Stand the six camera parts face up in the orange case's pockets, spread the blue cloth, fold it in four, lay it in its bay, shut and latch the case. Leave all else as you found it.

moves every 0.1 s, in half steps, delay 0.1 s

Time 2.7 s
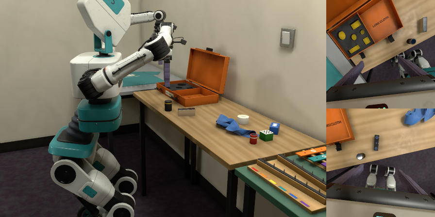C518 R504603664500600500504500400128e495549590 L495591751500600500504500400128e422537765

hold
R500496500 L500496500
R500484500e500484500 L500484500e500484500
R500468500e500466500 L500466500e500466500
R500454500e500456500 L500454500e500456500
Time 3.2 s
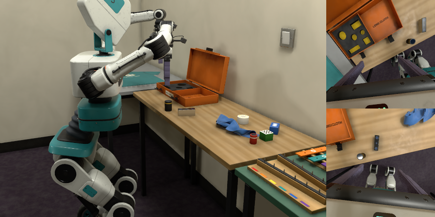C518 R504599664500600500504500400128e495546590 L495587751500600500504500400128e422533765

R500448500e498454501 L500448500e501454497
R500452500e498456501 L500452500e501456497
R500460500e500460500 L500460500e500460500
R500460500e500460500 L500462500e500460500
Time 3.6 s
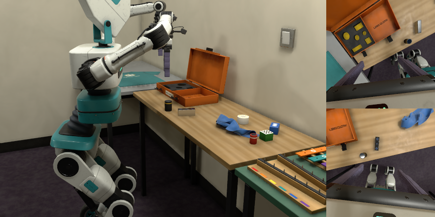C518 R504589663500600500504500400128e495536590 L495576751500600500504500400128e422524765

R500460500e500460500 L500462500e500460500
R500462500e500462500 L500462500e500460500
R500470500e502464499 L500470500e499464503
R500486500e504476498 L500484500e500476504
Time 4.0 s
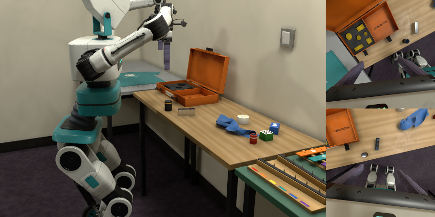C518 R504580663500600500504500400128e495527590 L495568751500600500504500400128e422515765

hold
R500500500
hold
hold
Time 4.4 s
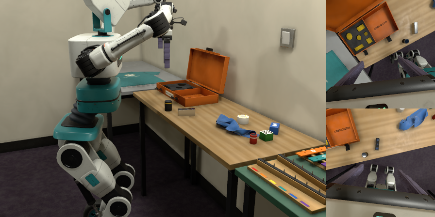C518 R504580664500600500504500400128e495526590 L495568751500600500504500400128e422514766

R502502484500504500500
R505508465500510500500
R508514440500518500500
R509518418500524500500
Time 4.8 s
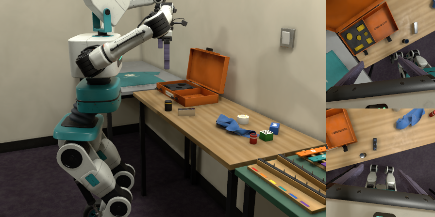C518 R505582656500600500496500400128e496527582 L495568751500600500504500400128e422514766

R512522400500528500500
R513526391498530501500e485514396
R513528386499532503500e476516395
R513526386499534503500
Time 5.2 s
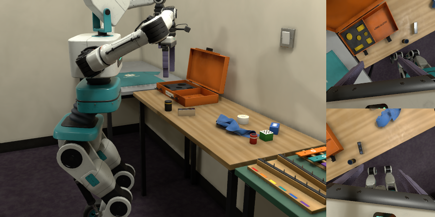C518 R508587632500600501473501404128e492530559 L495568751500600500504500400128e422514766

R513526384498534501500
R513526386498532501500
R513526386498532501500
R513526386498532501500e443528420
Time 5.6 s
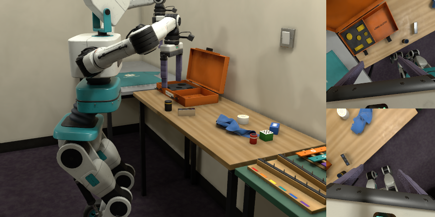C518 R511593607500600501449501414128e483538537 L495568751500600500504500400128e422514766

R513526386498534501500e439530426
R513526386497534499500e437534433
R513528386498532501500e437534442
R513526386498532501500
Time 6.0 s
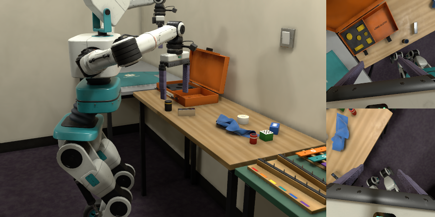C518 R513600581500600501429500430128e468545522 L495568751500600500504500400128e422514766

R513522395497530499500
R511520411497526499500
R508516436498518501500
R507510458498512501500
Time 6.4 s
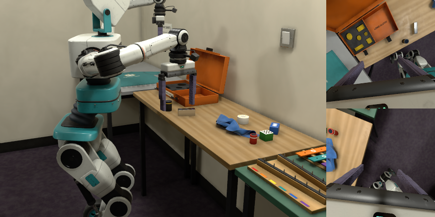C518 R516604562500600501417500445128e458552515 L495568751500600500504500400128e422514765

R504504479
hold
hold
hold
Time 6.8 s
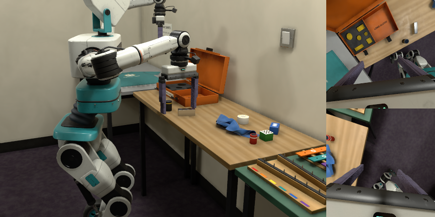C518 R516605559500600500415500447128e457552515 L495568751500600500504500400128e422514765

hold
hold
L501502502499496498500
L503502503496490495500
L506504504492486492500
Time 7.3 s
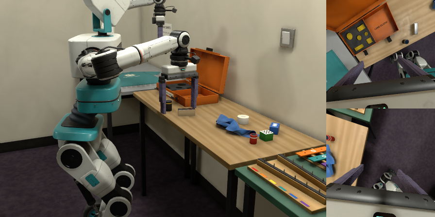C518 R516605559500600500415500447128e457552515 L495568751502600499507499400128e421515766

L509508505490480491500
L511510506486474488500e482534525
L515510505483468485500e480544530
L518512501480464484500e480550530
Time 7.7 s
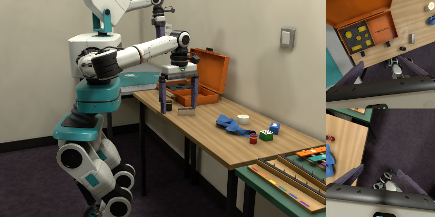C518 R516605559500600500415500447128e457552515 L497570752512599490526487404128e417522771

L524514496476460484500e483558531
L531514491470458484500e487564531
L539512484466456486500e493570531
L545510473460456488500e506578530
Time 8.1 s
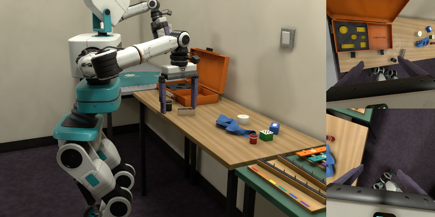C518 R516605559500600500415500447128e457552515 L504573750529592475552463423128e415536778

L551504461456458488500e513584527
L557498448450460490500e520584522
L559492434448464495500e536584518
L560490421448472500500e555586512
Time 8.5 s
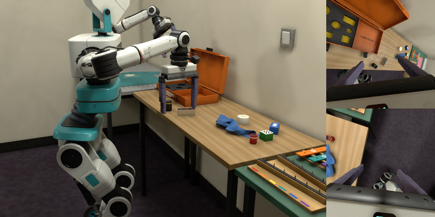C518 R516605559500600500415500447128e457552515 L516573739546577455567437461128e420555783

Re498500501 L558504415456486503500e569582504
L551532414471502508500e578574496
L542558413487518510500e585558486
L530576412500530511500e588546478
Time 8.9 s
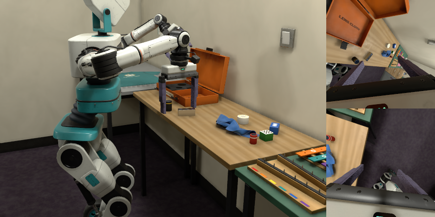C518 R516604559500600500415500447128e457552515 L527580720541567438572434476128e438571782

L522580406510536509500e594530472
L514576403516538506500e594518465
L507570402519540505500e595512456
L500566405523540503500e590500452
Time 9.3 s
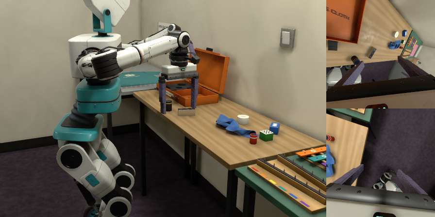C518 R516604559500600500415500447128e457552515 L531596698517576437564443449128e459576774

L496562413527540502500e586488447
L492556423530540499500e577480446
L491550437532536498500e570470445
L492544449533534497500e563466443
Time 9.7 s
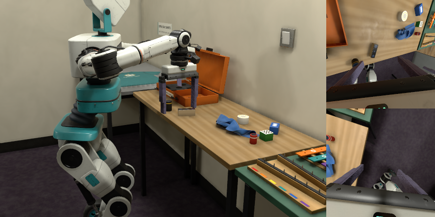C518 R516605559500600499415500447128e457552515 L529609681500588453544458421128e477572761

L495538461533532495500e555462445
L496534474532528493500e544464449
L500528485531524491500e538466452
Re500500500 L501522491529522492500e531464455
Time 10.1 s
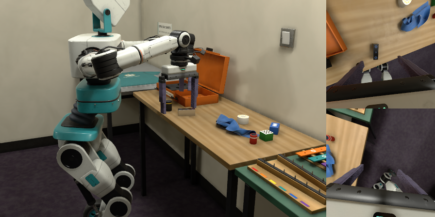C518 R516604559500600500415500447128e457552515 L528617674496597477523479405128e488564749

L503518497526518494500e524468460
L506512500524514494500e520472464
L505508502519512494500e513476473
L503506503513510495500e506484484
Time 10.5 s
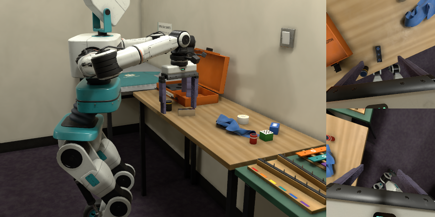C518 R516605559500600500415500447128e457552515 L529620674499600496510496401128e492557741

L503504503507506497500
L503500501504502500500
L500500500
L499500498500500500500
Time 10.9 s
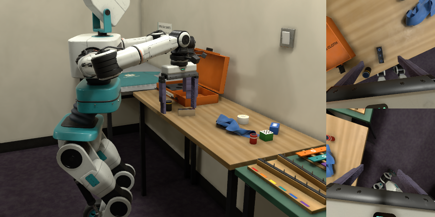C518 R516605559500600500415500447128e457552515 L530621674500600500508500400128e493556739

hold
hold
L500514500500500500460
L500528500500500500460
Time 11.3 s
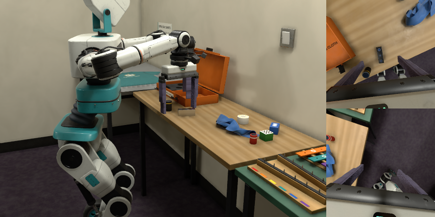C518 R516605559500600500415500447128e457552515 L530622674500600500508500400128e493557739

L501540502500498500460
L501548502
L498554501
L500552500499500498460
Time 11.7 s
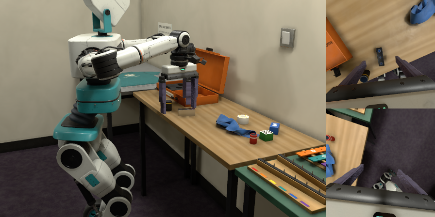C518 R516605559500600500415500447128e457552515 L530632674500600500508500400090e493562740

L500546500499500498466e499514503
L500540500
L500534500
L500528500
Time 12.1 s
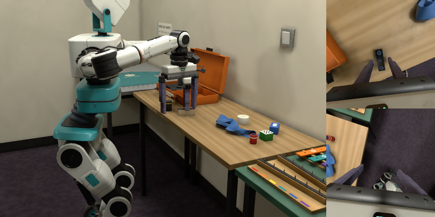C518 R516605559500600500415500447128e457552515 L530641674500600500508500400056e493566740

L500516500
hold
hold
L500500500500500500465
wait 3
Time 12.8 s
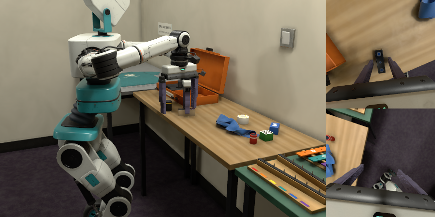C518 R516605559500600500415500447128e457552515 L530644674500600500508500400056e493567739

hold
hold
hold
hold
L500482500
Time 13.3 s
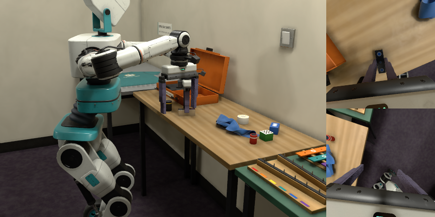C518 R516605559500600500415500447128e457552515 L530644674500600500508500400028e493567739

L500464500
L500450500501498502500
L500442500
L501438502500502500500
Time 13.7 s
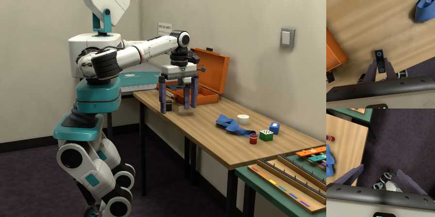C518 R516605559500600500415500447128e457552515 L530635675500600500509500400027e493563740

L498440510500504500500
L493450529500508500500
L488464555500516500500e475480543
L481482586500524500500e458486565
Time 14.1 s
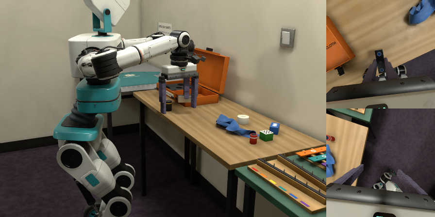C518 R516605559500600500415500447128e457552515 L529623679500600500504500400027e490558746

L477494607501530502500
L475500617501532502500
L475500617501534502500
L474500619501534502500
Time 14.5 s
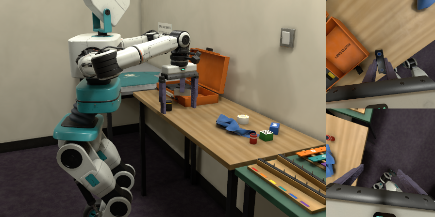C518 R516605559500600500415500447128e457552515 L524622703500600499481499402027e475559764

L474500619502534499500
L474500619502534499500e416504554
L474498619501534502500e419502545
L476498618501534502500e422504537
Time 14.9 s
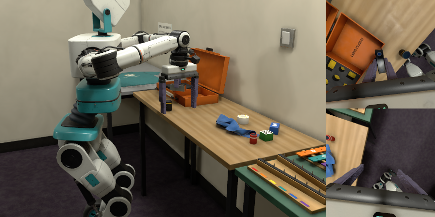C518 R516604559500600500415500447128e457552515 L518622730500600499456500410027e456560776

L475500617502536499500e427504528
L473500617502536499500
L474498619503534501500
L474500619503534501500
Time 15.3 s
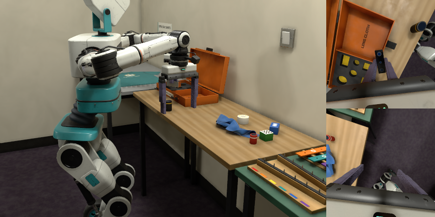C518 R516605559500600500415500447128e457552515 L512622756500600499433499425027e441562782

L476500618500534500500
L476498618500536500500
L475500617502534499500
L478504602502530499500
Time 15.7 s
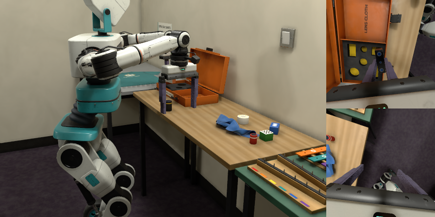C518 R516605559500600500415500447128e457552515 L507622783500600499416499445027e432563783

L483510583502526499500
L490526554502516499500
L494540528502508499500
L498542512
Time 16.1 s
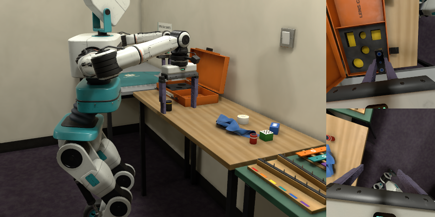C518 R516605559500600500415500447128e457552515 L503626798500600499409499459027e430563783

L501534502
L501520497
hold
hold
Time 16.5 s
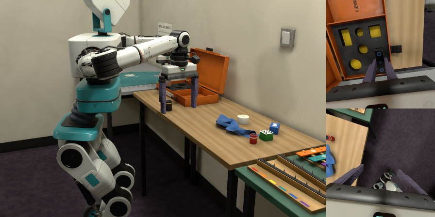C518 R516605559500600500415500447128e457552515 L503633799500600500408500460027e430564783

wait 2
L500500500
L498506501
L496510502
L499510503
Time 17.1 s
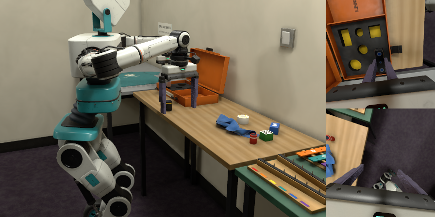C518 R516605559500600500415500447128e457552515 L503633799500600500408500460027e430564783

L501510502
L500510500
L499510498
L500510500
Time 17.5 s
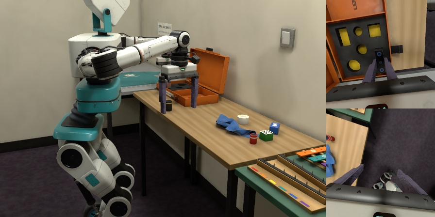C518 R516605559500600500415500447128e457552515 L503636800500600500408500460027e430564783

L500510500
L500512500
L500512500
L500510500
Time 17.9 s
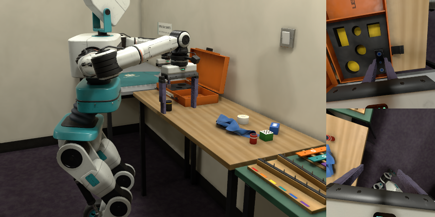C518 R516605559500600500415500447128e457552515 L503638800500600500408500460027e430564783

L500508500
hold
hold
hold
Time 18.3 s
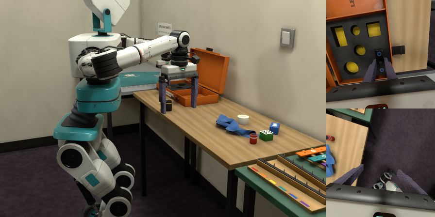C518 R516605559500600500415500447128e457552515 L503640800500600500408500460027e430565783

L500500500500500500510
L500500500500500500507
hold
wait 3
L500494500
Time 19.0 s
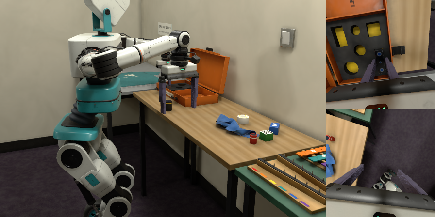C518 R516605559500600500415500447128e457552515 L503640800500600500408500460034e430565783

L500478500
L499464498
L500452494
L500450480503494501533
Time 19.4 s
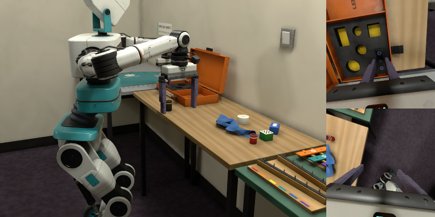C518 R516605559500600500415500447128e457552515 L503634799500600500408500460034e429564783

L501460456503486501500
L502476428500480500500
L502490402498472501500
L503500386498466501500
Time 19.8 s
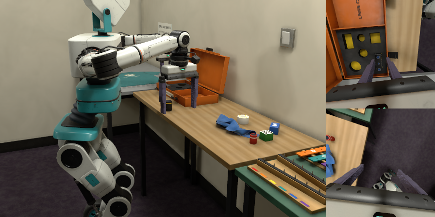C518 R516605559500600500415500447128e457552515 L503627787500600501414501449064e428563783

L505502381500466500500
L504502379498466501500
Re501500502 L503502377498464501500e537494495
L505502377498464501500e549492493
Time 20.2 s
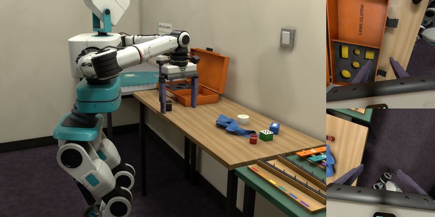C518 R516605559500600500415500447128e457552515 L504627760500600501430501428067e434563783

L506500378497466499500e558494489
L504502379498466501500e567492483
L504502379498466501500
L504502379498464501500
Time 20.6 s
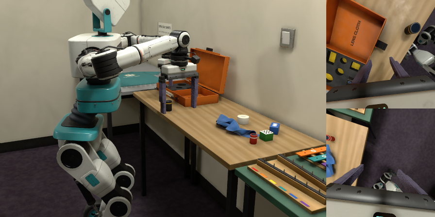C518 R516605559500600500415500447128e457552515 L505627733500600502452502412067e449561779

L504504379497464499500
L504504384497466499500
L503506393498470501500
L502506410498474501500
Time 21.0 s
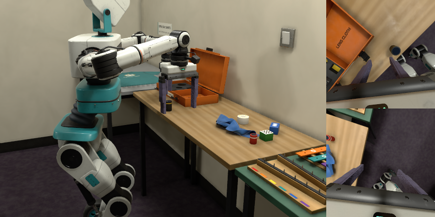C518 R516605559500600500415500447128e457552515 L505628707500600502476501403067e469561769

L503504438497482499500
L503502464497488499500e524496479
L500500485e507494495
hold
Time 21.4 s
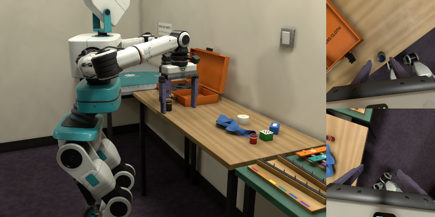C518 R516604559500600500415500447128e457552515 L506628695500600501489501401067e475560763

L500500500
R500498500
hold
hold
L500516500
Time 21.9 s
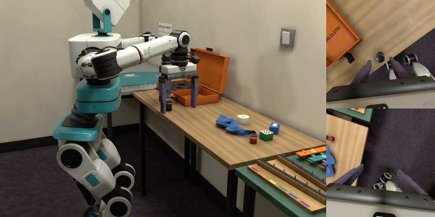C518 R516605559500600500415500447128e457552515 L506628695500600501489501401067e475561763

L501530502
L501538502
L501540502497500499500
L502536499
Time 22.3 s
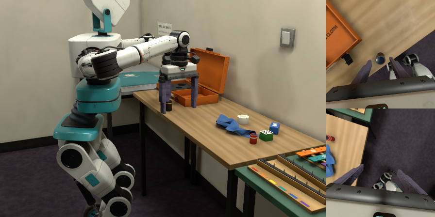C518 R516605559500600500415500447128e457552515 L506635695500600500489500401067e475564764

L500530500500500500500
L500518500
hold
hold
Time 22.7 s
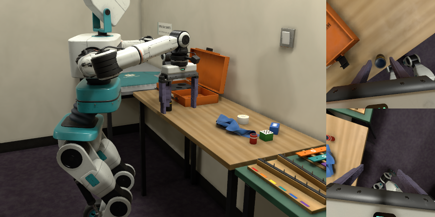C518 R516605559500600500415500447128e457552515 L506641695500600500489500401067e475566764

L500498500500500500465
hold
hold
hold
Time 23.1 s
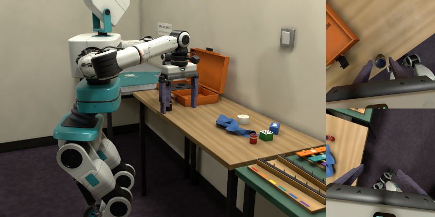C518 R516605559500600500415500447128e457552515 L506640695500600500489500401040e475566764

hold
hold
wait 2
L500484500
L500466500
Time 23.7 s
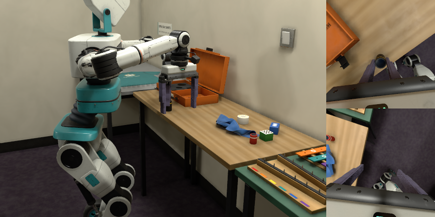C518 R516605559500600500415500447128e457552515 L506639695500600500489500401039e475566764

L500452500
L500442500
L502438504500498500500e495468504
L502442514
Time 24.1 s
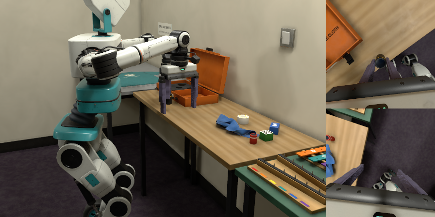C518 R516605559500600500415500447128e457552515 L506627696500600500489500401039e474560764

L506452534500496500500
L511464558502492499500
L514480587500486500500
L518492607500482500500
